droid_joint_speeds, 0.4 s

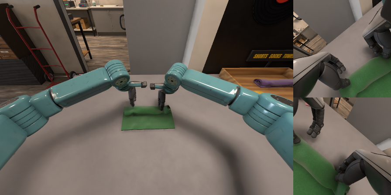R joints 86 21 -78 80 61 -78 57, 594 -74 843, -29 8 -95, 96 4 -29, 3, tips 15 30 125, 22 48 125, 3 48 126. L joints 84 23 -72 90 49 -84 67, 593 67 878, -14 -10 -99, -99 -3 14, 28, tips 15 -25 124, 21 -68 126, 4 -68 125. Torso joints 224. Base. Head 0 43. Camera 186 0 1283, 73 0 -68, 0 -100 0

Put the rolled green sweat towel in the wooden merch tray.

[0.00, 0.00, 0.00, 0.00, 0.00, 0.00, 0.00, 1.00, 0.000, 0.000, 0.000, 0.000, 0.000, 0.000, 0.000, 0.000, 0.000, -0.10, 0.01, -0.04, 0.00, -0.09, 0.08, 0.03, 0.71, 0.000, 0.000, 0.000, 0.000, 0.000, 0.000, 0.000, 0.000, 0.000, 0.000, 0.000, 0.000, 0.000, 0.00, 0.00]
